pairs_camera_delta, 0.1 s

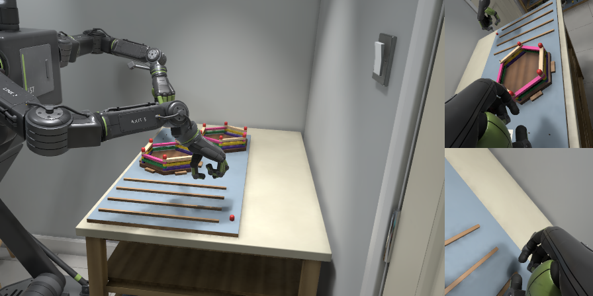R -37 89 1137, -5 94 34, 97 -3 24, 9, tips 18 30 107, 18 64 108, 7 43 74, -10 40 66, -22 39 59. L -243 -135 1583, -6 94 33, -40 -33 86, 8, tips 18 -31 106, 18 -64 108, 6 -43 74, -10 -40 66, -21 -39 59. Base. Camera 557, 5 -94 -34

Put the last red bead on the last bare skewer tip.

R: position x=+32 y=+30 z=-30 rotation rx=-0.2 ry=+2.4 rz=+0.7 grip=+1 thumb thumb_x=+0 thumb_y=-1 thumb_z=+0 index index_x=+0 index_y=+0 index_z=+1 middle middle_x=+0 middle_y=+1 middle_z=-1 ring ring_x=+0 ring_y=+1 ring_z=-1 little little_x=+0 little_y=+0 little_z=-1 | L: position x=+0 y=+0 z=+0 grip=+1 thumb thumb_x=+0 thumb_y=+0 thumb_z=+0 index index_x=+0 index_y=+0 index_z=+0 middle middle_x=+0 middle_y=+0 middle_z=+0 ring ring_x=+0 ring_y=+0 ring_z=+0 little little_x=+0 little_y=+0 little_z=+0 | base forward=+0 left=+0 turn_left=+0.0
